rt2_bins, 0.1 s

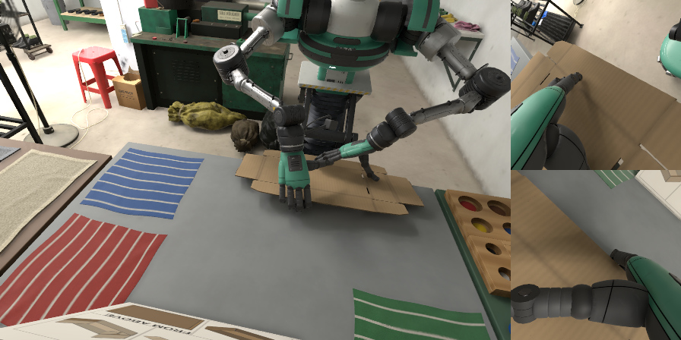R 591 -84 810, -20 9 -98, 95 26 -17, 81, tips 110 -14 67, 23 81 105, 4 84 111, -13 78 106, -32 69 91. L 448 57 791, 21 4 -98, 32 94 11, 96, tips 15 37 106, 27 -144 97, 2 -153 100, -18 -145 97, -39 -124 84. Base. Camera 1157 -123 1357, -75 -12 -65, -19 98 5

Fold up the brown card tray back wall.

0 128 128 128 128 128 128 39 127 127 130 128 128 128 128 128 128 128 128 128 128 128 128 128 128 128 128 128 128 0 128 128 128 128 128 128 128 128 128 128 128 128 128 128 128 128 128 128
